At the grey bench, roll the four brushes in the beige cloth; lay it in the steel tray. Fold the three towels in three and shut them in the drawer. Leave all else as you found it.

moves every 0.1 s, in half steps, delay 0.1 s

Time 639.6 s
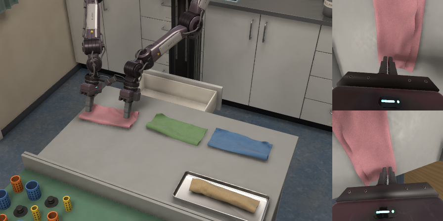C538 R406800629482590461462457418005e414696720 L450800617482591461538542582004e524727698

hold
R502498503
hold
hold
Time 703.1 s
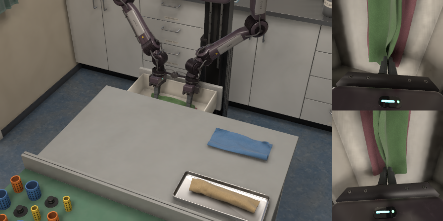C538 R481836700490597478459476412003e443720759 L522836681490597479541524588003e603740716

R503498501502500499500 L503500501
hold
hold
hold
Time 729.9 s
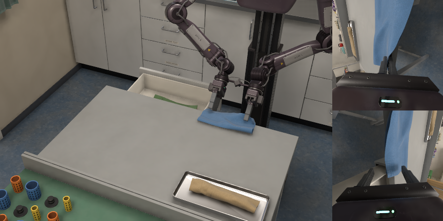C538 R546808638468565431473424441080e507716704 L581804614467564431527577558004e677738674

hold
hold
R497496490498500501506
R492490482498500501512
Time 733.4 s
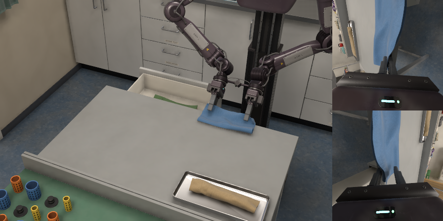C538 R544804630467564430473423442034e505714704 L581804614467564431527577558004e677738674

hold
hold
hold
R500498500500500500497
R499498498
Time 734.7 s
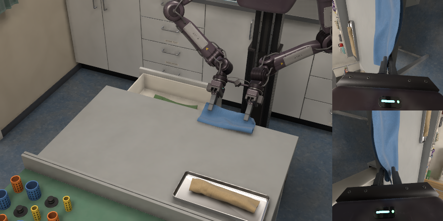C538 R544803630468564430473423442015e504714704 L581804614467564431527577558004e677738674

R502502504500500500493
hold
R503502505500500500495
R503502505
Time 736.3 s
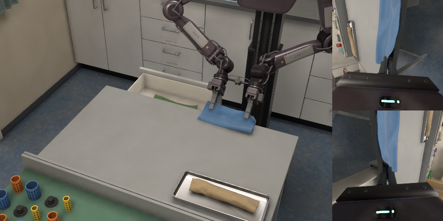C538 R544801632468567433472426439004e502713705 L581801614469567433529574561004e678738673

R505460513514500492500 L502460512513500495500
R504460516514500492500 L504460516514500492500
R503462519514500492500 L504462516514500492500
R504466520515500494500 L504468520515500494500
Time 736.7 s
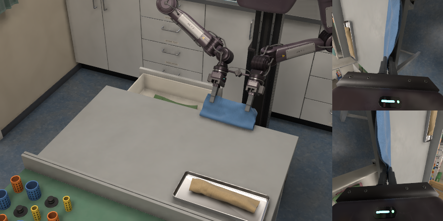C538 R545793634472575440468434432004e497710714 L582793616471574439531567567004e679737673

R509470525515500494500 L507472526515498494500
R513474532515500494500 L510474531514500492500
R513482536513500495500 L512480534512500493500
R511490537513500495500 L514488538513500495500
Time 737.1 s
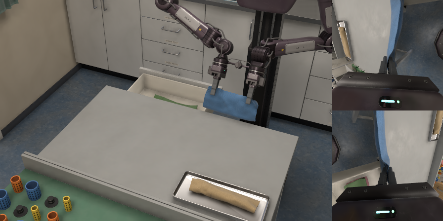C538 R547786639476583450465444425004e497712726 L583786622476583449535556575004e679737671

R514496538512500493500 L514496538513500495500
R514498538511500494500 L515498535511500494500
R508500523 L510500522
R504500507 L505500509
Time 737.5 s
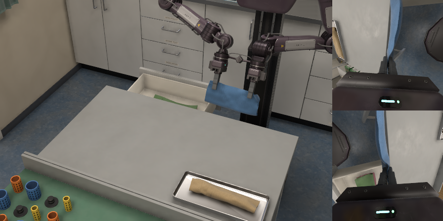C538 R549784647480588457463453420004e501717735 L586784630479588456537548579004e679736668

R503500501
hold
hold
L501498502
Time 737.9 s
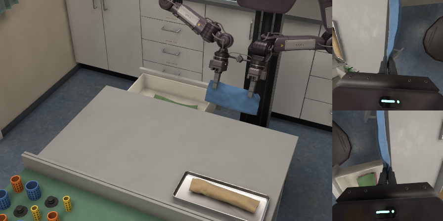C538 R549784648480588458463453420004e501717736 L586784630480588457537548580004e679736668

hold
hold
hold
hold
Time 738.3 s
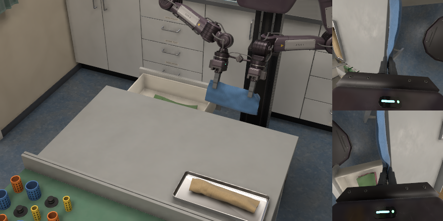C538 R549784648480588458463453420004e501717736 L586784631480588457537548580004e679736667

hold
B500496500
B500489500
B500480500
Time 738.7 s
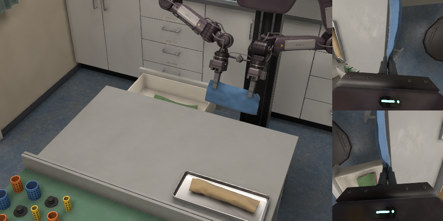C538 R549784648480588458463453420004e501717736 L586784631480588457537548580004e679736668

B500471500
B500462500
B500455500
B500449500
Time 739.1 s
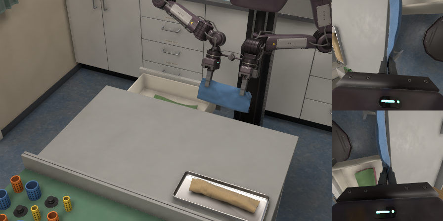C538 R539784653480588458463453420004e490716741 L576784635479588457537548580004e668736673

B500445500
B500442500
B500441500
B500441500
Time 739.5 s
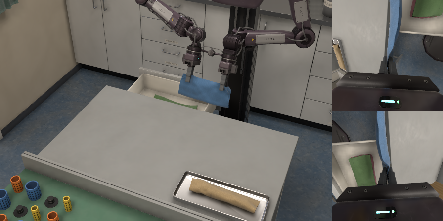C538 R517784663480588458463453420004e468717751 L554784646480588457537548580004e646736683

B500442499
B500445499
B500448500
B500454500
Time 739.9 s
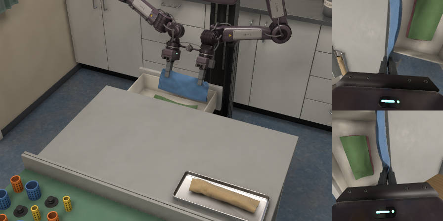C538 R493784674480588458462453420004e445717762 L530784656480588457537548580004e623736693

B500460500
B500468500
B500476500
B500486500
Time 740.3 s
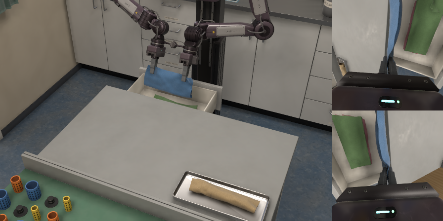C538 R476784682480588458462453420004e429717769 L513784664480588457537548580004e607736701

B500494500
hold
hold
hold
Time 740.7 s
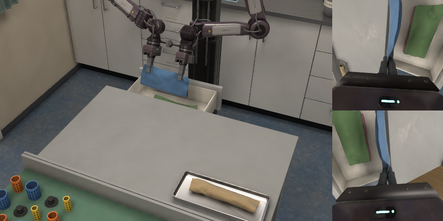C538 R473784683480588458462453420004e425717770 L510784665480588457537548580004e604736703

hold
hold
L499498503502500499500
hold
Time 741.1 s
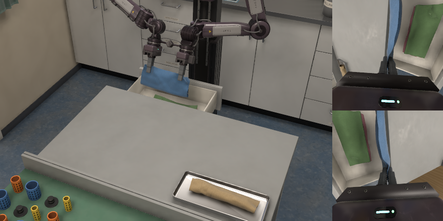C538 R473784683480588458462453420004e425717771 L510784665480588457537548580004e603736702

hold
hold
R505516504502500499500 L505516504502500499500
R506532506 L508534507
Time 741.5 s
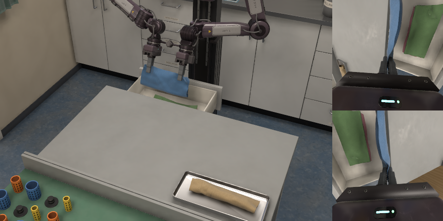C538 R473784683480588458462453420004e425717771 L510784665480588458537547580004e603736702

R508540507502500499500 L509540509502500499500
R508540507503500498500 L509538509504500500500
R507540508 L507538508
R506540506503498498500 L507540508502500499500
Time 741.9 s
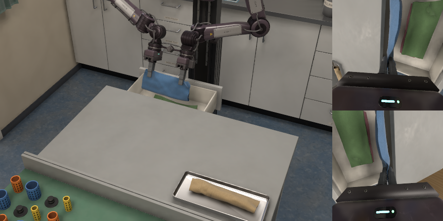C538 R474792684481589459462455419004e425717768 L512792667481589459538545581004e604737711

R504540507 L504540507502500499500
R504540507503500498500 L504538507503500498500
R504538507 L504538507
R504540507502500499500 L504540507502500499500
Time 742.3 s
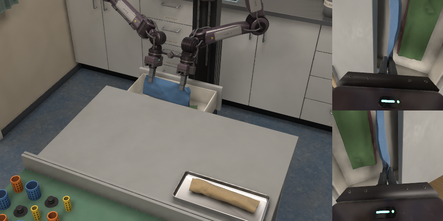C538 R475801685482590461462457418004e426718765 L512801668482590461538543582004e604738716

R503540505502500499500 L505540504502500499500
R503536505503500498500 L505536504504500500500
R503522505 L502522503
R504506503
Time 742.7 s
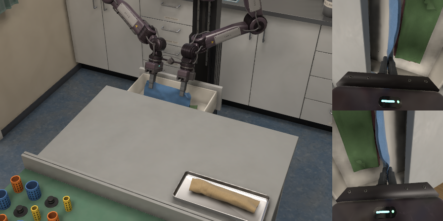C538 R475810686483591463461459417004e428720764 L513810669483591463538541583004e602738720

hold
L503498501
hold
hold
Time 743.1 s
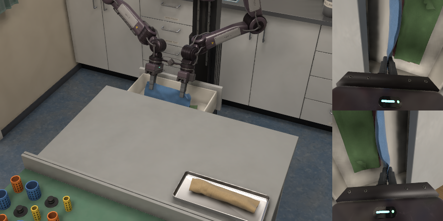C538 R476811686483591463461459417004e428720764 L513811669482591463538541583004e602738720

hold
hold
hold
hold
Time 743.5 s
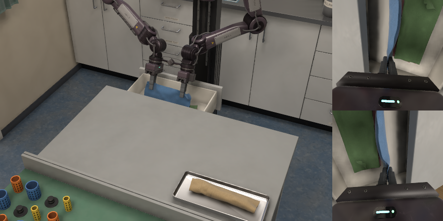C538 R476811686483591463461459417004e428720764 L513811669482591463538541583004e602738720

R502510503 L502510503
R502520508503500501500 L504520507501500497500
R505522509 L505522509503500496500
R506522510504500500500 L505520509
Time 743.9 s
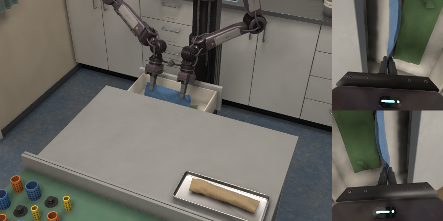C538 R476813687483591463461460417004e429721763 L513813669483591463538541583004e601738720

R507520512 L507520512503500498500
R508520514503500498500 L508520514503500498500
R508520514503500498500 L508520514504500500500e493500516
R506520515505500497500 L508520514504500500500
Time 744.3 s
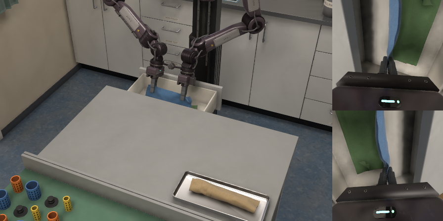C538 R477818689484593466461462416004e431722763 L514818672485593465539538584004e600738721

R506520515505500497500 L508520514505500497500
R508518514503500498500 L507518512505500497500
R507518512504500500500 L507518512503500498500
R508520514506500499500 L508520514503500498500
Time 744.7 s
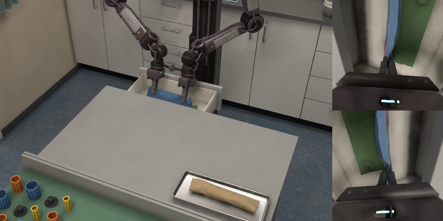C538 R478823692485594469461465415004e432723763 L515823674486594469540534585004e599738724

R506520515505502497500 L508520514505500497500
R508518514505500497500 L508520514505500497500
R508518514505500497500 L508518514505500497500
R508518514505500497500 L508518514506500499500
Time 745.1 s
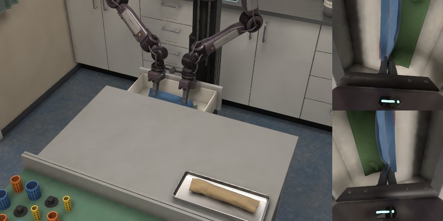C538 R479827695487595472460469414004e434725764 L517827677488595472540531586004e598739725

R506520515505500497500 L509520516506500499500
R506520515506500499500 L509520516505500497500
R508518514506500499500 L508518514505500497500
R508516514 L509516511505500497500
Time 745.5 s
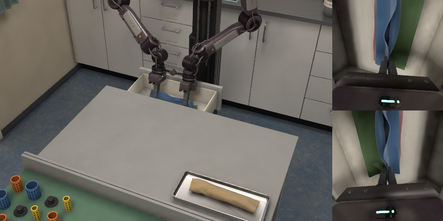C538 R481832697488596476459474413004e436727764 L518832680489596476541527587004e597739726

R505510509502500499500 L507510508
R502504503502500499500
L501500502
hold
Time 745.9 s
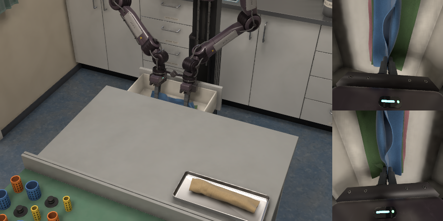C538 R481834699489597478459476412004e438727764 L519834682490597478541524588004e596739727

R501498502500500500512 L501498502500500500513
R502498503502500499500 L503498505503500501500
R504498507505500497524 L504500507506500499525
R505498509507500496500 L503500510507500496500
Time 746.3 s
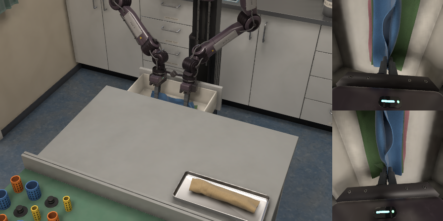C538 R481834699490597478459476412004e438727764 L519834682490597478541524588005e596739727

R506498510509500495518 L503498510507500496514
R506498510509500495500 L505498509508500498500
R507498508507500496510 L507498508508500498511
R507500508508500498500 L506500510507500496500
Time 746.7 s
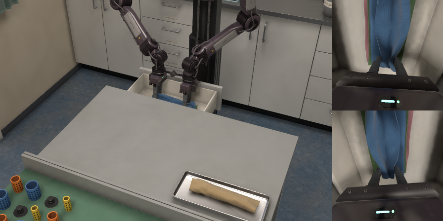C538 R482834701493599485458483411039e439728765 L520834684493598484542517589039e595739728

R506500510508500498510 L505500509507500496510
R506498510507500496500 L505500509507500496500
R504500511507500496510 L506498510508500498510
R506500510507500496500e503502494 L506498510508500498500
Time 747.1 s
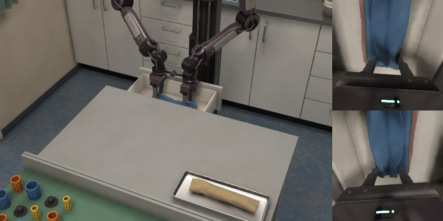C538 R483834703496599490458489410059e440729765 L521834686495599490542511590060e594739728

R505498509508500498500 L506500510507500496500
R503498505 L504500507
R504500503502500499500 L503498501502500499500
hold
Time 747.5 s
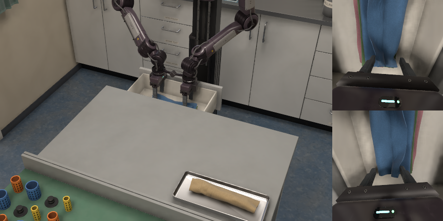C538 R484834705497600495458494410069e441730765 L521834687498600495542506590070e593739729

L501500502
hold
hold
hold
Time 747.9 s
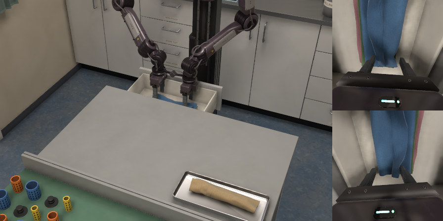C538 R484834705498600495458495409069e441730765 L521834687498600495542505590070e593739729

R502498503502500499497 L502498503503500498497
R504498507505500497496 L504498507505500497495
R505500509507500496500 L505498509507500496500
R505500509508500498500 L506498510508500498500
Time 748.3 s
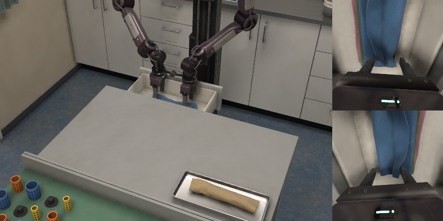C538 R484834705499600498458498409065e441730765 L522834688499600498542502591070e592739729

R506500510508500498497 L506498510508500498500
R506498510507500496492 L506500510509500495492
R506498510509500495500 L506500510509500495500
R505500509510500497494 L505498509507500496494
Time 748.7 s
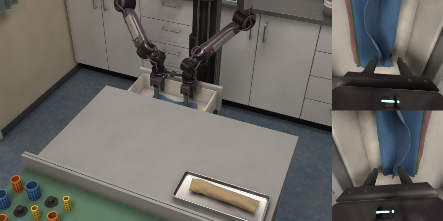C538 R485834708502600504458504409057e443731764 L523834690502600504542495590057e591739730

R506500510508500498500 L505500509507500496500
R506500510507500496494 L506500510508500498494
R507500512507500496500 L506500510508500498500
R506500510507500496493 L506500510507500496494
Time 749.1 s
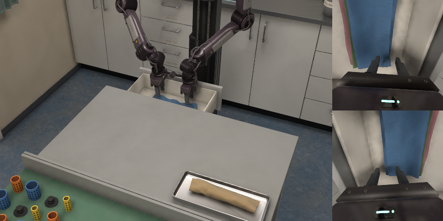C538 R486834709505599510458511410045e445732763 L524834692504599510542489590045e589739731

R506500510508500498500 L506500510507500496500
R506500510510500497493 L506500510507500496493
R506500510509500495500 L506500510510500497500
R505500509507500496500 L505500509508500498500
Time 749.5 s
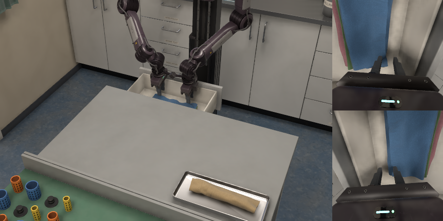C538 R487834712508598516458518411031e447733762 L525834694508598516542483589032e587739731

R504500507 L504500507503500498500
hold
hold
hold
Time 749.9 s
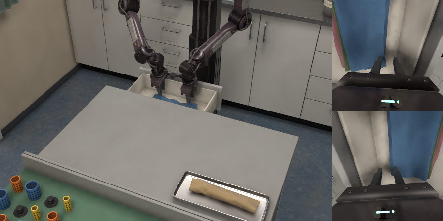C538 R488835713509598519459520411031e448733761 L525835695509598519541479589032e586739731

hold
R500488500498500501500 L500490500498500501500
R500478500497500502500 L502478499497500502500
R500470500495500503500 L503470501495500503500
R501462497493500504500 L503464501493500504503
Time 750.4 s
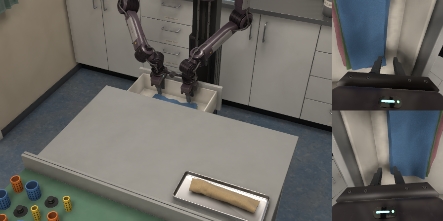C538 R488832712508598517459519411031e447733762 L525832695508598517542481589032e587739732

R500454496490500506500 L502456495491500505500
R501448493488500507500 L500448488487500505500
R499442494488500507500 L503442485487500505500
R499440494488500507500 L502440483488500507506
